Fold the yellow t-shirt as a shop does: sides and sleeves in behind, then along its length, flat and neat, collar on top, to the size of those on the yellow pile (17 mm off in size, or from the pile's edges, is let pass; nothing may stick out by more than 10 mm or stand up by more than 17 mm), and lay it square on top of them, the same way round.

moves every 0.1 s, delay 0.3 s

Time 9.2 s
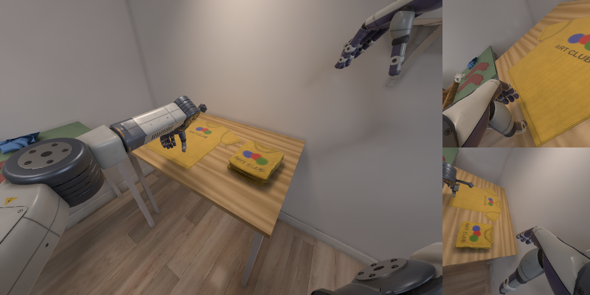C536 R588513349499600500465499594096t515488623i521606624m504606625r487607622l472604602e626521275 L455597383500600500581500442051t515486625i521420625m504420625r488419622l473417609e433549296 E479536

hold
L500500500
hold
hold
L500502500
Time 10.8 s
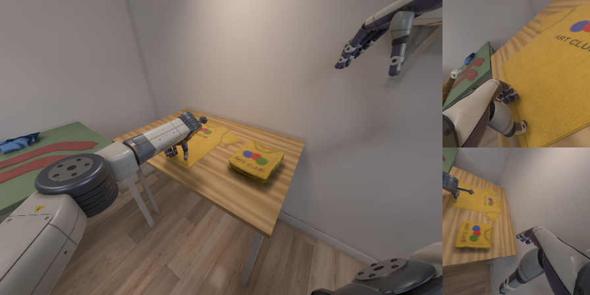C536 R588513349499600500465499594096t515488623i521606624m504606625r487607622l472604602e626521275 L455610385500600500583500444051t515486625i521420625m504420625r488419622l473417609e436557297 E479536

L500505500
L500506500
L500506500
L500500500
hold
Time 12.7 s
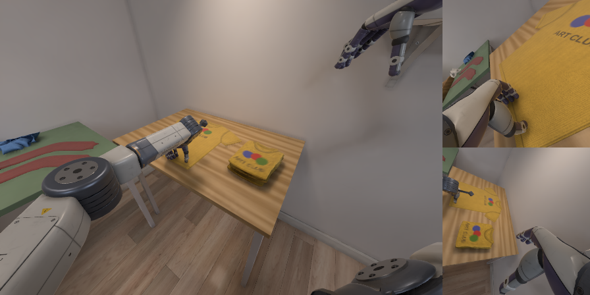C536 R588513349499600500465499594096t515488623i521606624m504606625r487607622l472604602e626521275 L455613385500600500583500445052t515487625i521420625m504420625r488419622l473417609e437560297 E479536

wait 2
Lt500495500i500505500m500504500r500505500l500505500
Lt500495501
L500504499i500505500m500504500r500505500l500505500
Lt500496500i500505500m500504500r500505500l500505500
Lt500496500i500505500m500504500r500505500l500505500
Lt500496500i500505500m500504500r500505500l500505500
Lt500496500i500505500m500504500r500505500l500505500
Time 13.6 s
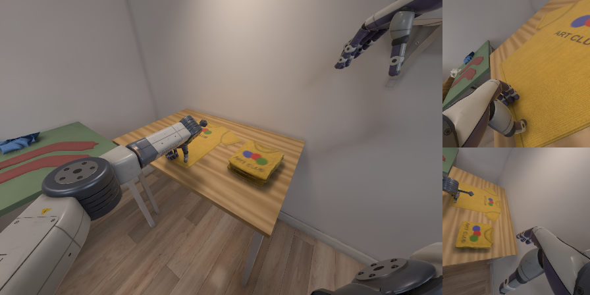C536 R588513349499600500465499594096t515488623i521606624m504606625r487607622l472604602e626521275 L455613385500600500583500445045t515484624i521423625m504423625r488423622l473422609e437560297 E479536

L500504500t500496500i500505500m500504500r500505500l500505500
Lt500495500i500506500m500504500r500505500l500505500
Lt500495500i500506500m500504500r500505500l500505500
Lt500495500i500506500m500504501r500505500l500505500
Lt500495500i500506500m500504501r500505500l500505500
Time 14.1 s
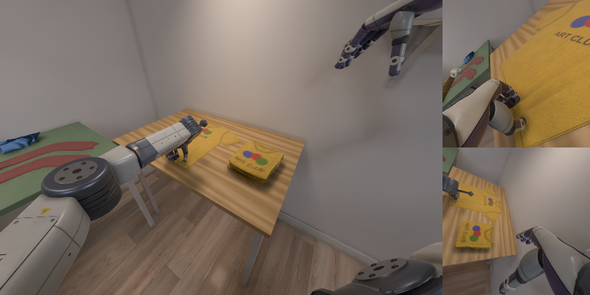C536 R588513349499600500465499594096t515488623i521606624m504606625r487607622l472604602e626521275 L455613385500600500583500445036t515479624i521429626m504429625r488431622l473430609e437560297 E479536

Lt500495500i500507500m500505500r500506500l500505500
Lt500495500i500507500m500505500r500506500l500505500
Lt500494500i500507499m500505500r500506500l500505500
L501504500t500494500i500508499m500505500r500506500l500505500
Lt500494500i500507500m500505500r500506500l500505500
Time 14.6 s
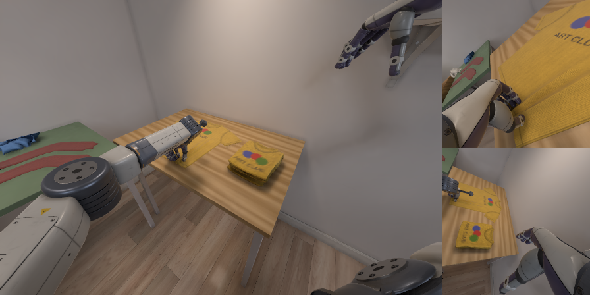C536 R588513349499600500465499594096t515488623i521606624m504606625r487607622l472604602e626521275 L455613385500600500583500445022t515473625i521436626m504436625r488439622l472438609e437560297 E479536

Lt500493500i500506500m500505500r500506499l500505500
Lt500493499i500507499m500505500r500506499l500505500
L500504500t500492499i500508498m500505500l500505500
Lt500495499m500505500r500503500
Lt501497499i499506498m500505500
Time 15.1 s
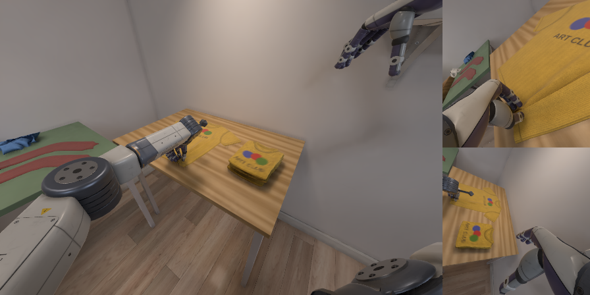C536 R588513349499600500465499594096t515488623i521606624m504606625r487607622l472604602e626521275 L455613385500600500583500445008t515467625i521445626m504444625r488449622l472446609e437560297 E479536

Li499502500m500506500
Lt501486496i499506498m500503498
Lt503471489i498513494m500505496
Lt505459480i498520490m501508494
Lt506459478i498522489m501510494
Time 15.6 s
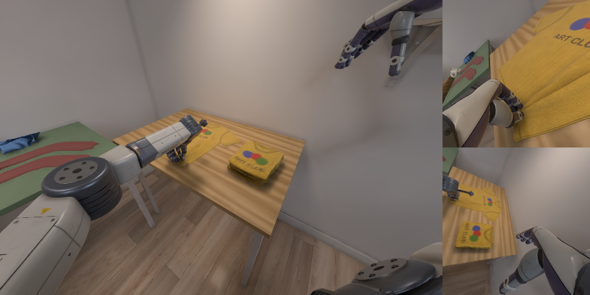C536 R588513349499600500465499594096t515488623i521606624m504606625r487607622l472604602e626521275 L455613385500600500583500445003t515467625i521449626m504450626r487453621l472451609e437560297 E479536

Lt507460479
Lt506460479i498522489
hold
hold
hold
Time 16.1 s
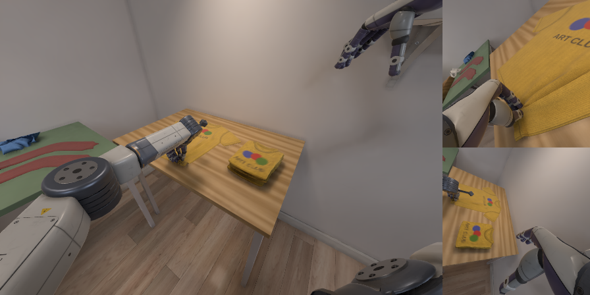C536 R588513349499600500465499594096t515488623i521606624m504606625r487607622l472604602e626521275 L455613385500600500583500445000t515463625i522448626m505448625r487453622l472451609e437560297 E479536

hold
hold
hold
L500505501
hold
L500504500
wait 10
L500502500
L499500500500501500500
L499497499
L499494498
L499491497
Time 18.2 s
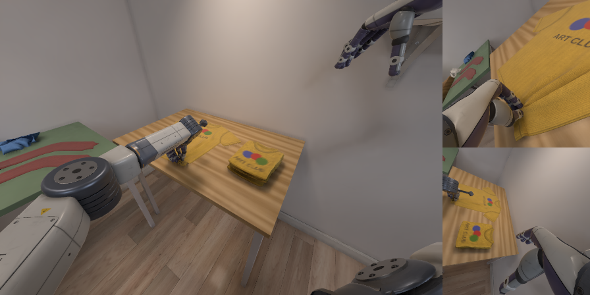C536 R588513349499600500465499594096t515488623i521606624m504606625r487607622l472604602e626521275 L455613385500600500583500445000t515463625i522448626m505448625r487453622l472451609e437560297 E479536

L498491497
L497492495
L497493493
L497493492
L497494492
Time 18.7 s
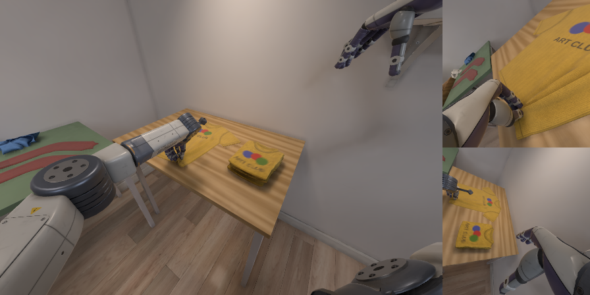C536 R588513349499600500465499594096t515488623i521606624m504606625r487607622l472604602e626521275 L454610384500600500583500444000t515463625i522448626m505448625r487453622l472451609e434558296 E479536

L497496493
L498497495
L499498497
hold
hold
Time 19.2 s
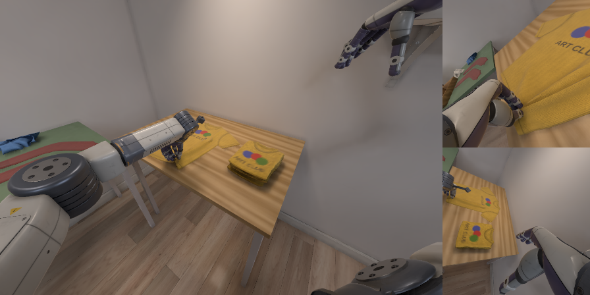C536 R588513349499600500465499594096t515488623i521606624m504606625r487607622l472604602e626521275 L453606380500600500583500444000t515463625i522448626m505448625r487453622l472451609e428556295 E479536

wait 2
L499501498
L499501495
L498501492
L498501491
L498502490
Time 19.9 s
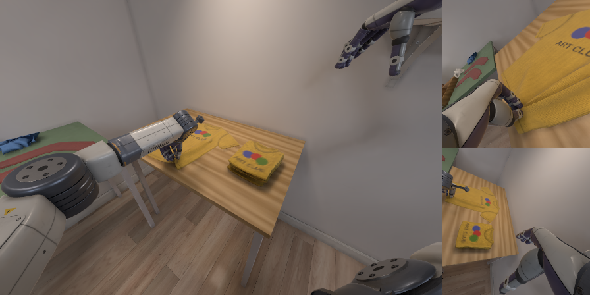C536 R588513349499600500465500594096t515488623i521606624m504606625r487607622l472604602e626521274 L452606379500600500583500444000t515463625i522448626m505448625r487453622l472451609e427556295 E479536

L497502489
L497501487
L497501487
L497502487e487498495
L496502487e488496495
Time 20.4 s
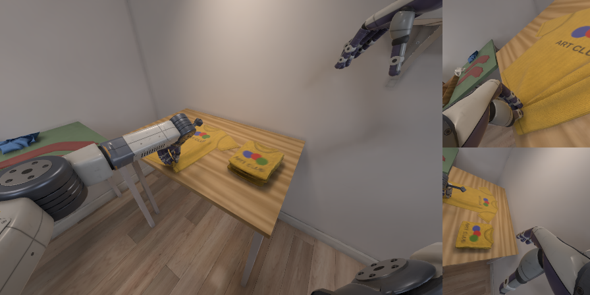C536 R588513349499600500465499594096t515488623i521606624m504606625r487607622l472604602e626521275 L451607374500600500583500444000t515463625i522448626m505448625r487453622l472451609e421556293 E479536

L497502487
L497502488
L498500490
L498501490
L499502492
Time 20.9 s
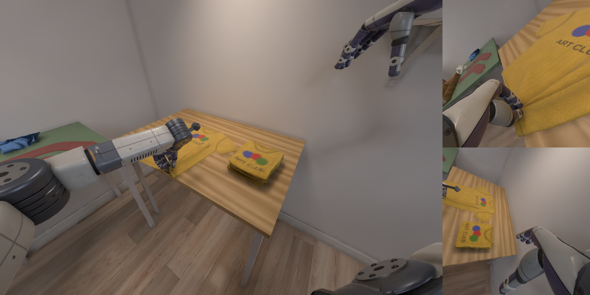C536 R588513349499600500465499594096t515488623i521606624m504606625r487607622l472604602e626521275 L449608367500600500583500444000t515463625i522448626m505448625r487453622l472451609e414555291 E479536

L498501494
hold
L500500499
hold
hold
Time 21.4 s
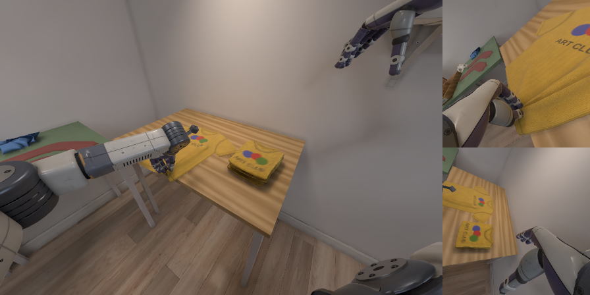C536 R588512349499600500465499594096t515488623i521606624m504606625r487607622l472604602e626520274 L448608362500600500583500444000t515463625i522448626m505448625r487453622l472451609e410555289 E479536

hold
hold
L502500501 B500500501
L505500502500501499500 B500500504
L507500503 B500500507
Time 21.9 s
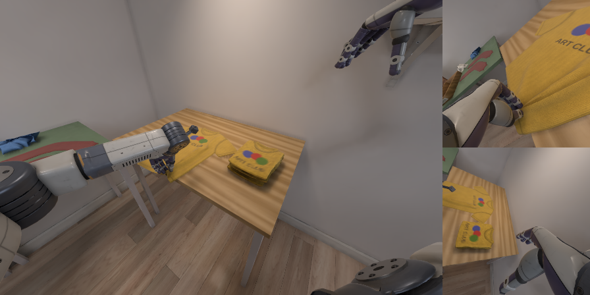C536 R588512349499600500465499594096t515488623i521606624m504606625r487607622l472604602e626520274 L448608362500600500583500444000t515463625i522448626m505448625r487453622l472451609e410555289 E479536

L509500503500502500500 B500500509
L512500504500503500500 B500500511
L515500505500503500500 B500500514
L517500506500503500500 B500500516
L519500507500504500500 B500500517
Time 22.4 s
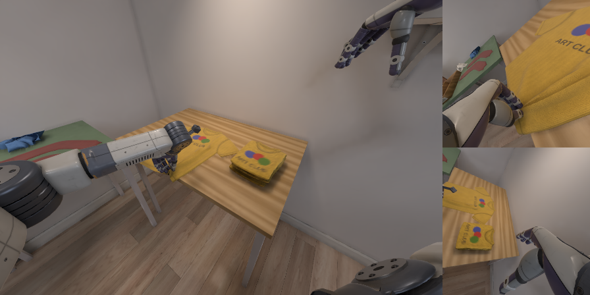C536 R588512349499600500465500594096t515488623i521606624m504606625r487607622l472604602e626520274 L451608363500600500582500443000t515463625i522448626m505448625r487453622l472451609e412556290 E479536

L521500507500504500500 B500500519
L522500507500504500500 B500500521
L524500507501505500500e518498506 B500500522
L524500507501505500500e519498506 B500500522
L526499506500505500500e520497505 B500500523
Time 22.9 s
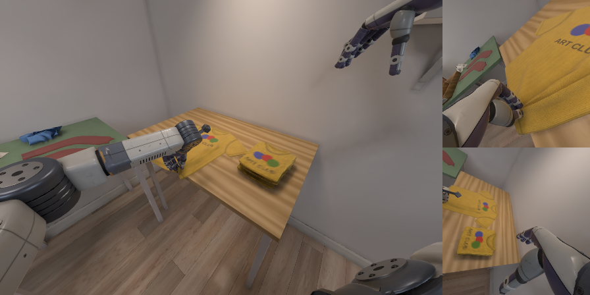C536 R588512349499600500465500594096t515488623i521606624m504606625r487607622l472604602e626520274 L461608366500600500578500437000t515463625i522448626m505448625r487453622l472451609e420556293 E479536

L526500505500505500500 B500500523
L526500505500505500500 B500500523
L525500505500504500500 B500500523
L525500505500504500500 B500500523
L524500504500504500500 B500500521
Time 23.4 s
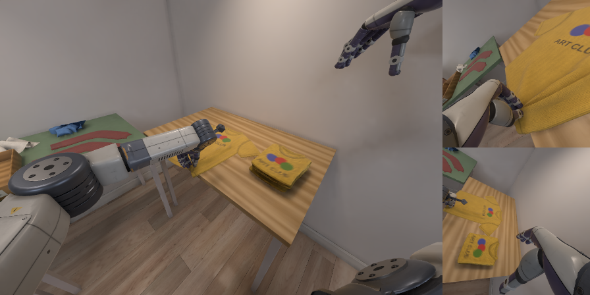C536 R588513349499600500465500594096t515488623i521606624m504606625r487607622l472604602e626520275 L474608370500600500572500431000t515463625i522448626m505448625r487453622l472451609e430556296 E479536

L523500503500505500500 B500500520
L521500502501504500500 B500500519
L519500502501503500500 B500500517
L518500502500503499500 B500500515
L515500502500503500500 B500500513
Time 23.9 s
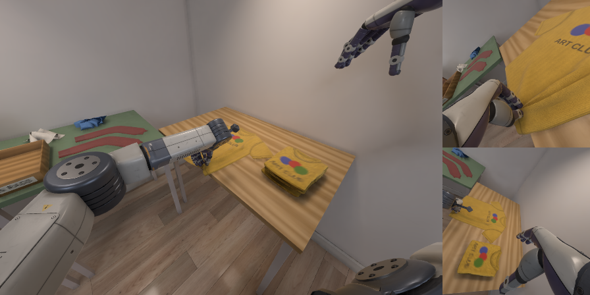C536 R588513349499600500465500594096t515488623i521606624m504606625r487607622l472604602e626520274 L487608372500600500566500425000t515463625i522448626m505448625r487453622l472451609e441557297 E479536

L512500501500502500500 B500500511
L509500500500502500500 B500500509
L506500500 B500500506
L504500500 B500500503
L502500500
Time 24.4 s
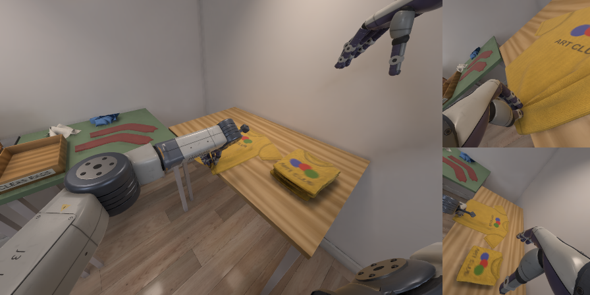C536 R588513349499600500465500594096t515488623i521606624m504606625r487607622l472604602e626520274 L495608373500600500562500422000t515463625i522448626m505448625r487453622l472451609e448557297 E479536

hold
hold
hold
L500500500
hold
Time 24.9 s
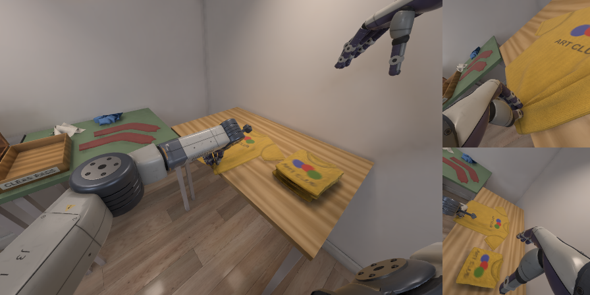C536 R588513349499600500465500594096t515488623i521606624m504606625r487607622l472604602e626520275 L497608373500600500561500421000t515463625i522448626m505448625r487453622l472451609e449557297 E479536

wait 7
R503501501
R509503503500501502500
R517506506501502504500
R526510510501503506500e508516499
R535515513501504508500e509520498
R540521516501505509500e510526501
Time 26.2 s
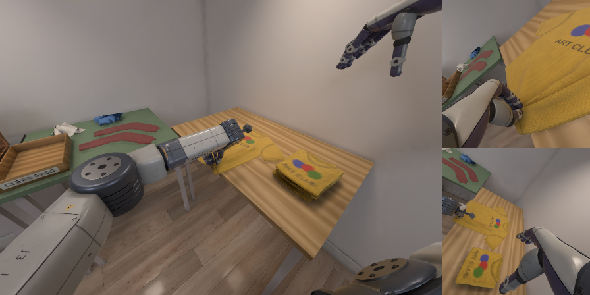C536 R591513350497600500466499594096t515488623i521606624m504606625r487607622l472604602e627522275 L497608373500600500561500421000t515463625i522448626m505448625r487453622l472451609e450557298 E479536

R543528520501505510500e510534503
R544537524501505510500e508537509
R542547528500504510500e505542512
R535554533500503510500e502542517
R526561537499502509500
